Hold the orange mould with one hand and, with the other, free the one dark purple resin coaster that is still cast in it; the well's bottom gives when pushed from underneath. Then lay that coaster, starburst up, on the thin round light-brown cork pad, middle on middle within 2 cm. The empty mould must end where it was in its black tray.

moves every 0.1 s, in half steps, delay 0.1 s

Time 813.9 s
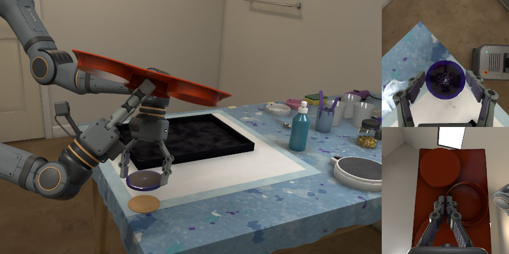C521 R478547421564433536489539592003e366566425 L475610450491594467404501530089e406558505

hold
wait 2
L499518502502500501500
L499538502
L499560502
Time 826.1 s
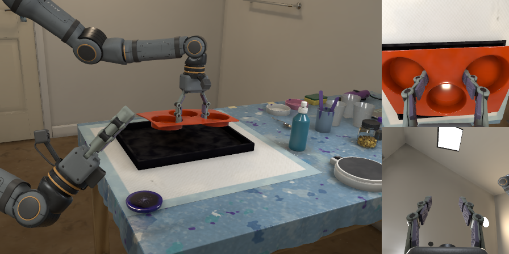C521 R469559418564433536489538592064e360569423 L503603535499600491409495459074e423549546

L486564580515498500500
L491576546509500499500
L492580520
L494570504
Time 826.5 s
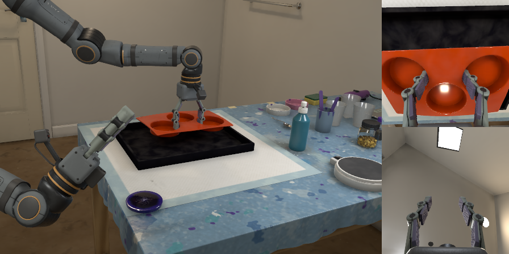C521 R469560418565433536489538592064e360569423 L501616549499600499409499459074e420551551

L493556495
L496534494
L495514496
hold
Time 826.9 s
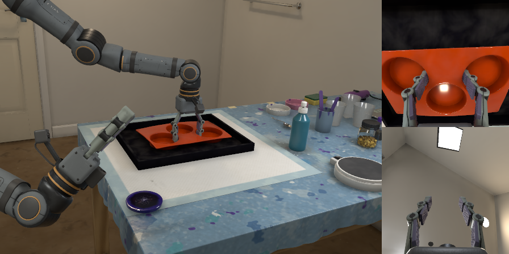C521 R469559418564433536489538592064e360569423 L501624549500600500409500459074e421551549

hold
hold
hold
hold
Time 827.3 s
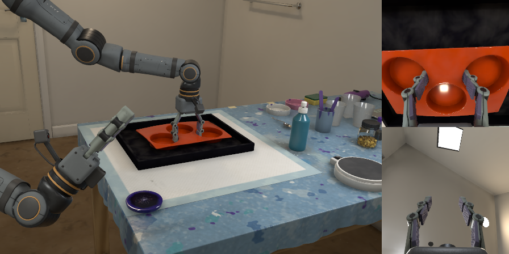C521 R469559418564433536489538592064e360569423 L501624549500600499409500459074e421551549

R498498499
R499500497
hold
hold
hold
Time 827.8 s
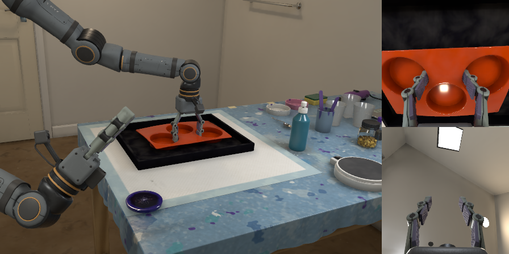C521 R469560417564433536489538592064e361568422 L501624549500600499409500459074e421551549

hold
L498496499
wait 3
L496498499500500500522
hold
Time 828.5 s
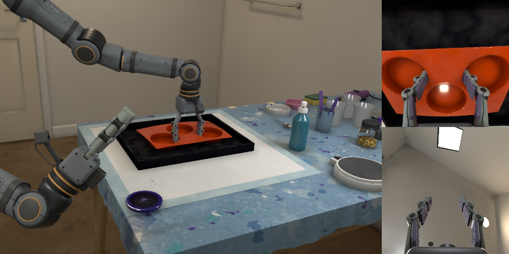C521 R469560417564433536489538592064e361568422 L501624549500600499409500459074e421551549

hold
L496496499
hold
hold
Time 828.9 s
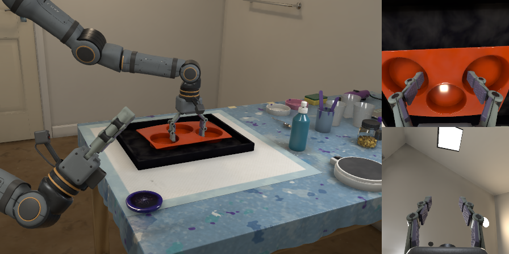C521 R469560417564433536489538592064e361568422 L501624549500600499409500459096e421551549

L496492500
L500474500
L502448501500498500500
L502416501
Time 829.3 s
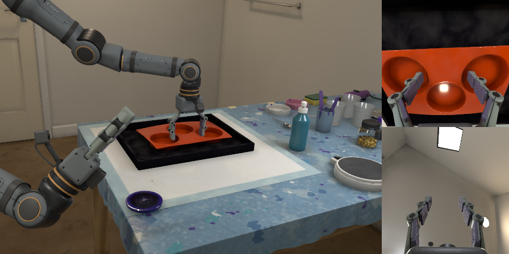C521 R469560417564433536489538592064e361568422 L501622549500600499409500459096e421551549

L498396499
L493400497
L490416498
L490448498499502502500
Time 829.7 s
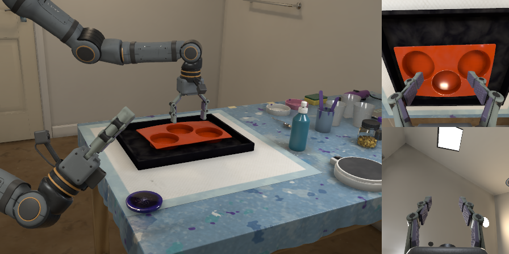C521 R469560417564433536489538592064e361568422 L501605549501600500409500458096e420551554

hold
hold
hold
hold
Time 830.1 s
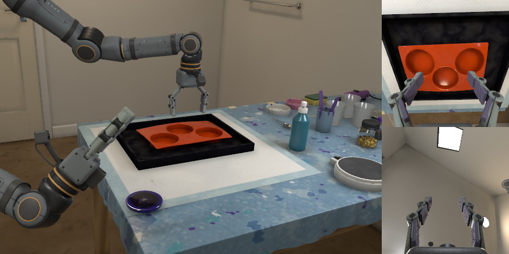C521 R469560417564433536489538592064e361568422 L501602549500600499409499459096e420550555

hold
L500496496
L500496494
hold
hold
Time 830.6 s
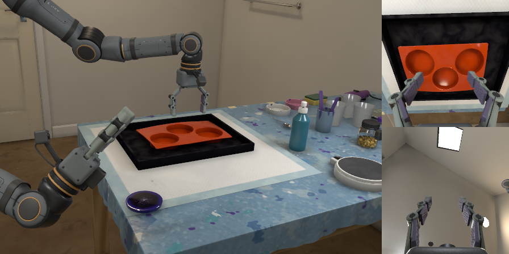C521 R469560417564433536489538592064e361568422 L501602549500600499409499459096e420550554

hold
hold
hold
hold
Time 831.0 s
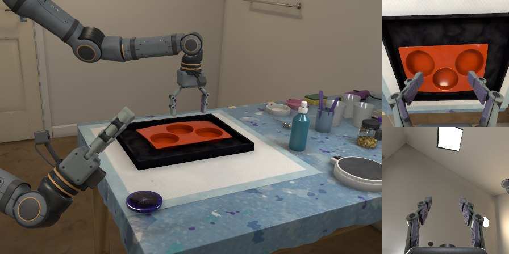C521 R469560417564433536489538592064e361568422 L501602548500600499409499459096e420550554

hold
hold
hold
hold
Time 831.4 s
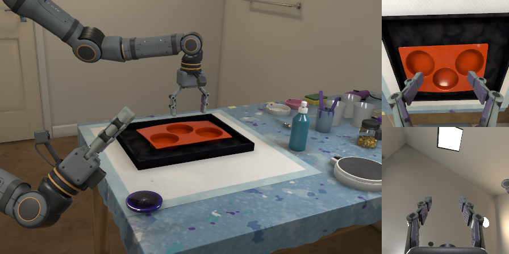C521 R469560417564433536489538592064e361568422 L501602548500600499409499459096e420550554

hold
hold
hold
hold
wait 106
done
